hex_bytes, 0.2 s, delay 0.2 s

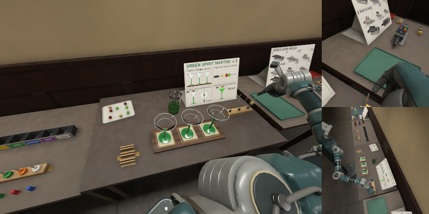R 603 428 529, -16 90 40, 93 0 37, 18, tips 15 24 124, 15 70 125, 7 43 75, -10 41 66, -21 39 60. Base. Head -38 46. Camera 1419, 0 72 70, 100 0 0

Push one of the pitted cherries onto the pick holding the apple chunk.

8E964575D82D8077C6CF5800800800800800800800800800800800800800800800800800800800800
